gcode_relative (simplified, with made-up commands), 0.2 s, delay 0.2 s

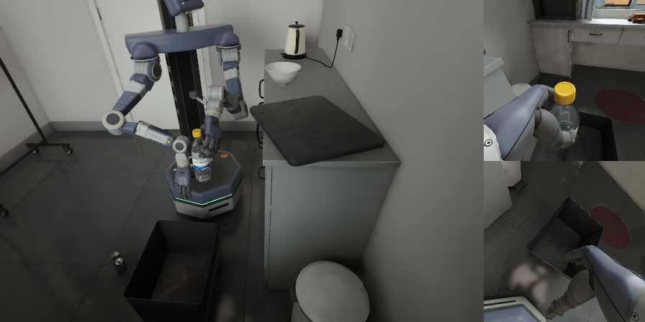R 409 -172 478, -32 20 -93, 79 -48 -37, 96, tips 15 -12 123, 21 106 124, 4 106 125, -13 107 122, -28 104 102. L 579 -139 791, 0 -59 -81, -100 0 0, 55, tips 15 -15 124, 20 -84 126, 4 -85 125, -12 -80 121, -28 -83 109. Camera 1431 -327 1353, -74 32 -59, 42 91 -4

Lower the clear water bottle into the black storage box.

T1 G91 G1 X-0.5 Y0.0 Z-17.3
T2 G91 G1 X-0.1 Y-0.1 Z-17.4 A0.0 B0.0 C0.0 S39.6
